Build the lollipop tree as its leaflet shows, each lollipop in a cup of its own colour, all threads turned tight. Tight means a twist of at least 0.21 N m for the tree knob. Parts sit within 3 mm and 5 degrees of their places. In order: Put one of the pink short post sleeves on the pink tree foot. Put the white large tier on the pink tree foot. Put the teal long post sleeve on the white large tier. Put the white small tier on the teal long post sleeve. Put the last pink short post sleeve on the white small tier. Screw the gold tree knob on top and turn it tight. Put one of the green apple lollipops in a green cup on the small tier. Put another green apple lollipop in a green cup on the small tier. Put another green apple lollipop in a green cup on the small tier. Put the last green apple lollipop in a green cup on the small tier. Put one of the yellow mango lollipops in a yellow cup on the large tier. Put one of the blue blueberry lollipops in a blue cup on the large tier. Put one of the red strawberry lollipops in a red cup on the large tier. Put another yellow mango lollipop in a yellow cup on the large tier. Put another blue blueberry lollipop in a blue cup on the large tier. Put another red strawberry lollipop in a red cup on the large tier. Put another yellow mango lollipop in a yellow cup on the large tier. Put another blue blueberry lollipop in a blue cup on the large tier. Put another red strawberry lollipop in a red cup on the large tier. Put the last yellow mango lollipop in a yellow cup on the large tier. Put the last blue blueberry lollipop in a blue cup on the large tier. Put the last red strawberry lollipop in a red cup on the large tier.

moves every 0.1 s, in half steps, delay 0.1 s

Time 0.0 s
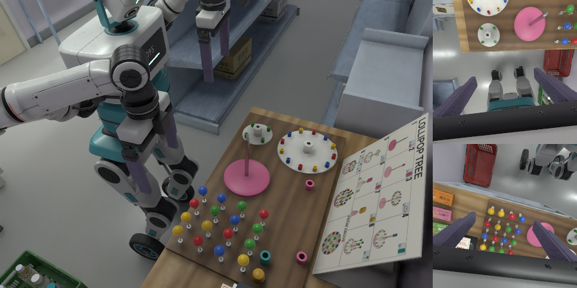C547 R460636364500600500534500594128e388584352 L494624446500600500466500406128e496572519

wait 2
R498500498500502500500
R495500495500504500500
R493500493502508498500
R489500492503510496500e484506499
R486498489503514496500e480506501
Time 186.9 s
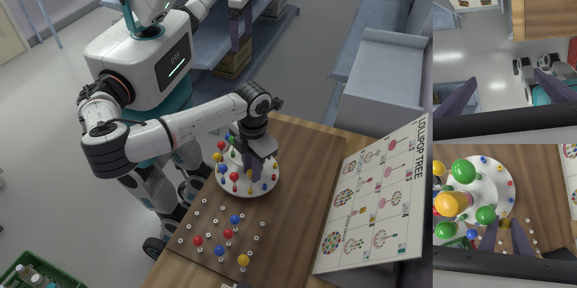C547 R515669380502600501556500417026e448599344 L516642514500600500460500408128e509607582

R500524500
R500516500
hold
hold
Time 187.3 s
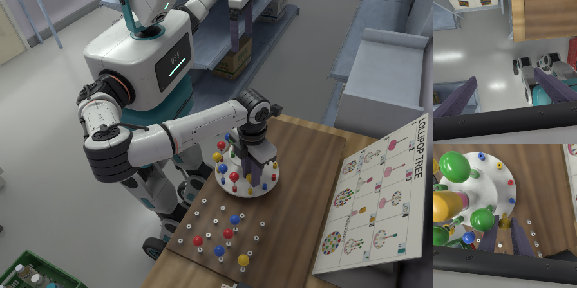C547 R515674380502600501556500417026e448601343 L516642514500600500460500408128e509607582

R500500500500500500510
hold
hold
hold
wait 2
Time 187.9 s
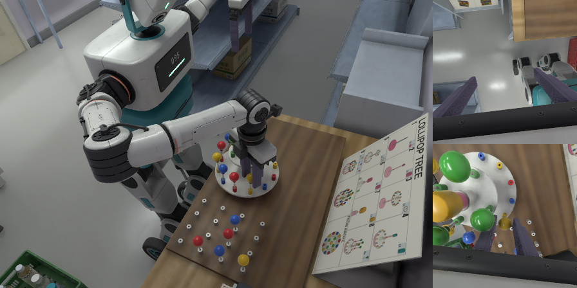C547 R515674380502600501556500417035e448601343 L516642514500600500460500408128e509607582

R500496500
R500478500
R500456498
R499440496500502500500
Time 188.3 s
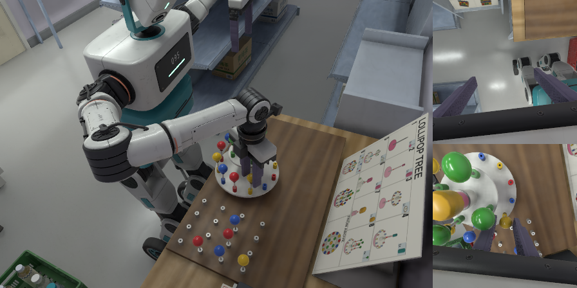C547 R515673380502600501556500417036e448600343 L516642514500600500460500408128e509607582

R495434491500506500500
R488452476500506502500
R478478453500506502503e468496488
R469504434500508502500e451510477
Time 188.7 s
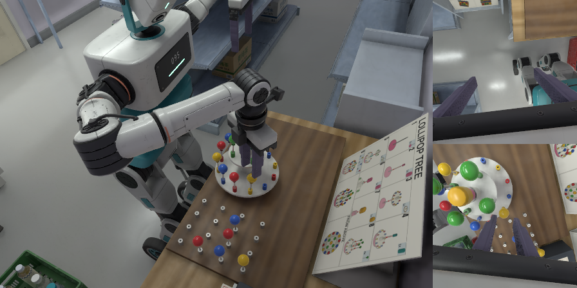C547 R514659377502600501553500415036e445596344 L516642515500600500460500408128e509607582

R463520422500508502500e446520474
R463532422500506502500
R466538429500506502500
R476550453500508502500
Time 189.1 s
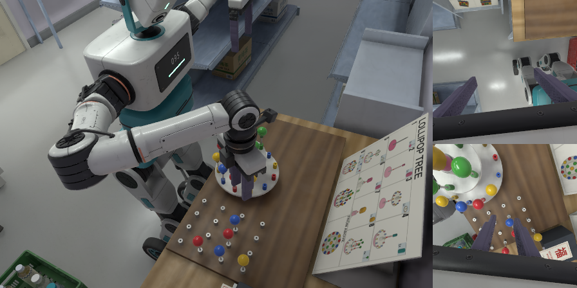C547 R506663361501600501548500413039e434600338 L516642514500600500460500408128e509607582

R488560476498506500500
R497554491498504500500
R500538498
R500518500
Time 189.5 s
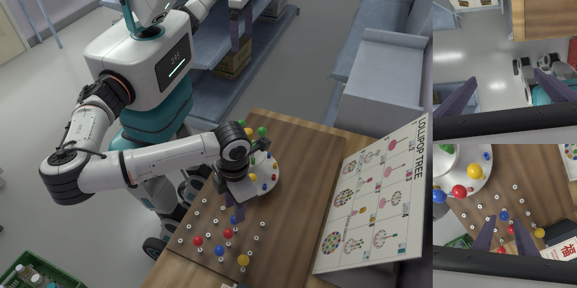C547 R503674354501600501545500410039e429606336 L516642514500600500460500408128e509607582

R500504500
hold
hold
R500514502
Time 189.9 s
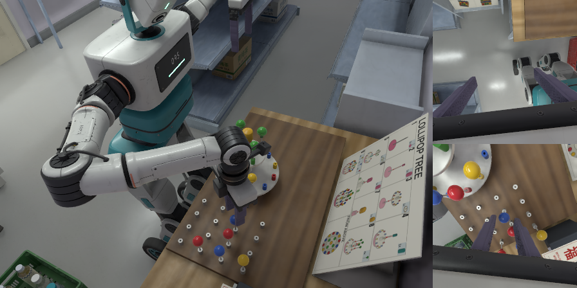C547 R503677354501600501544500410039e429607336 L516642514500600500460500408128e509607582

R499526504
R498534502
R500534500e500506498
R500528500e504500501
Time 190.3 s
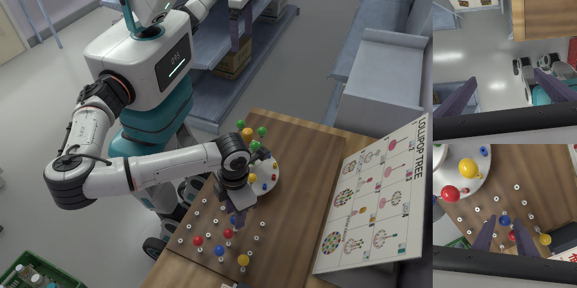C547 R502683355500600501544500410039e430608335 L516642514500600500460500408128e509607582

R500518502e502502500
R500508502
hold
hold
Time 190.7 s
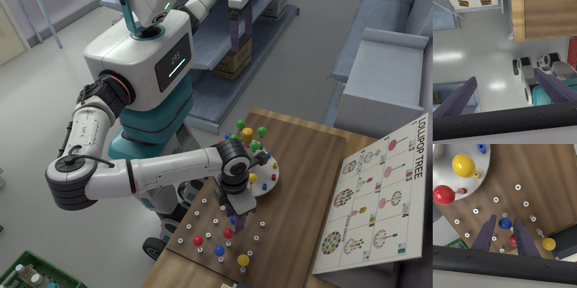C547 R502686355501600501544500410039e430609335 L516642514500600500460500408128e509607582

R500500498500500500482
hold
R500500500
hold
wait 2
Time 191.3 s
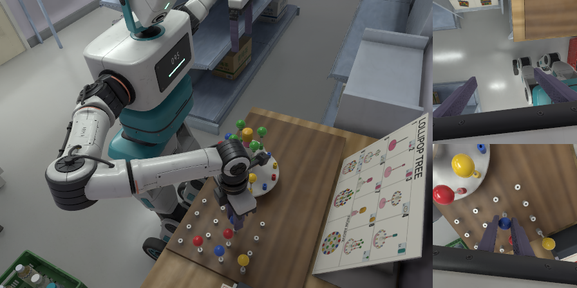C547 R502686355501600500544500410026e430609335 L516642514500600500460500408128e509607582

R500500500500500500494
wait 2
R500480500
R500458500500502500500
R502442500500508500500
R506438503500516500500
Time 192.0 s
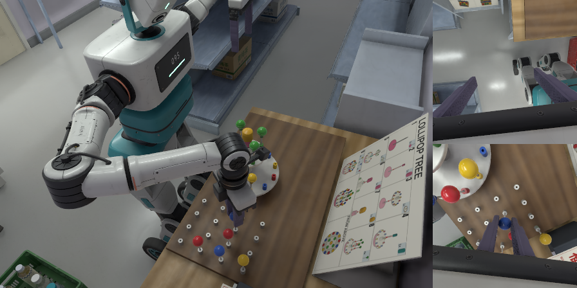C547 R503680355501600500543500410026e429608335 L516642514500600500460500408128e509607582

R520442512500524502500
R537448519500530502500
R556462528500532500500
R569474536500534500500e568468532
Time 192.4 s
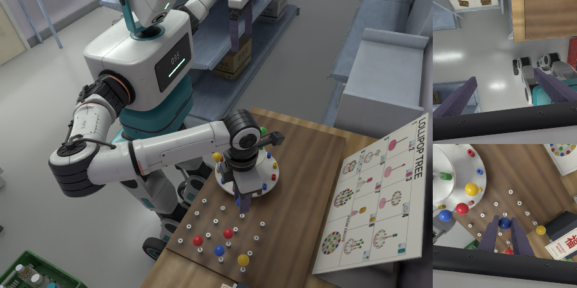C547 R507669357500600500527500404026e434603338 L516642514500600500460500408128e509607582

R568482540500534500500
R562482543500534498500
R552482554500534498500
R540482564500534498500
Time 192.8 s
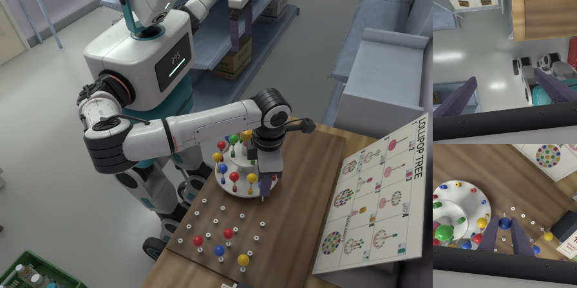C547 R523663367500600501498501400026e449597345 L516642514500600500460500408128e509607582

R519488566500532500500
R500494561500528500500
R492508543500522500500
R494524523500516500500
